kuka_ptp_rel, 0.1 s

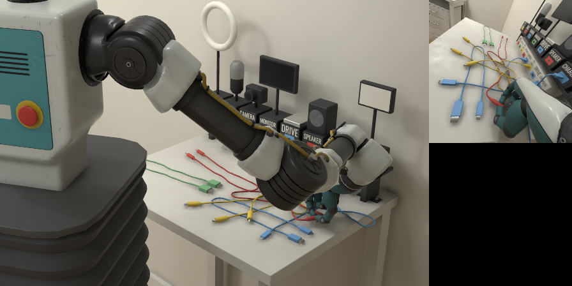R joints 5 49 75 86 -71 -54, 382 -458 9, -13 16 -98, 78 63 0, 0, tips 18 36 106, 19 55 108, 7 45 63, -10 43 56, -22 42 51. Torso joints 422. Base. Camera -992 -571 809, 88 23 -41, 25 -97 1

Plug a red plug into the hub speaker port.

PTP_REL {A1 0.71, A2 -0.70, A3 -1.54, A4 0.10, A5 -0.24, A6 -1.64}
